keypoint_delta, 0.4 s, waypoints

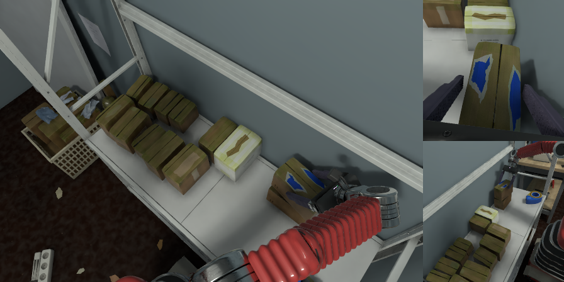R 216 879 340, -39 77 51, 79 0 61, 105. Camera 1095, -7 86 50, 100 8 0

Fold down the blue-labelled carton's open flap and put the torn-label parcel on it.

R510462473500500500500499500
